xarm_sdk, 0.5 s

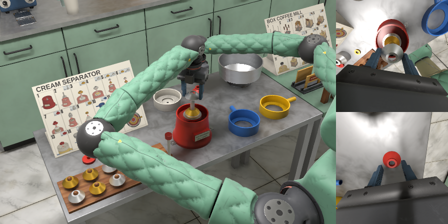R 992 -108 51, 0 0 -100, 100 5 0, 50. L 712 97 216, 0 0 -100, -78 -63 0, 58. Base. Camera -320 736 1046, 71 -36 -60, -48 -88 -3
right.set_servo_cartesian([991.8, -108.2, 50.7, 179.9, 0.0, 92.7])
right.set_gripper_position(390)
left.set_servo_cartesian([711.8, 97.2, 216.4, 179.9, 0.0, -51.3])
left.set_gripper_position(449)
base.move(0.0, 0.0, 0.0)

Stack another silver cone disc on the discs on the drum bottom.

right.set_servo_cartesian([991.9, -107.9, 50.6, 179.9, 0.0, 92.7])
left.set_servo_cartesian([713.1, 96.1, 187.0, 179.9, -0.1, -51.3])
left.set_gripper_position(375)
